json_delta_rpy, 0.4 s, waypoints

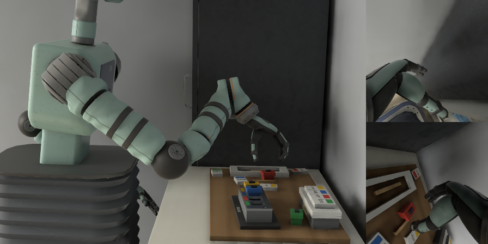R 555 -72 935, 9 -33 -94, 97 24 1, 57, tips 13 4 104, 17 74 105, 3 74 105. L 200 216 673, 63 -58 -51, -28 -79 54, 81, tips 13 10 103, 18 -89 104, 3 -89 105. Base. Camera 417 -1433 1301, -7 98 -20, 100 7 0

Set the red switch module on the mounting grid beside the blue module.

{"right": {"position": {"x": -0.7, "y": -0.6, "z": -26.5}, "rotation": {"roll": -0.1, "pitch": 0.0, "yaw": -1.0}, "grip": 0.51, "thumb": {"thumb_x": 0.1, "thumb_y": 8.9, "thumb_z": 0.0}, "index": {"index_x": 0.7, "index_y": -8.6, "index_z": 0.0}, "middle": {"middle_x": 0.0, "middle_y": -8.6, "middle_z": 0.0}}, "left": {"position": {"x": 0.0, "y": -0.2, "z": 0.0}, "rotation": {"roll": 0.1, "pitch": -0.1, "yaw": 0.0}}, "base": {"forward": -0.1, "left": -0.1, "turn_left": 0.0}}
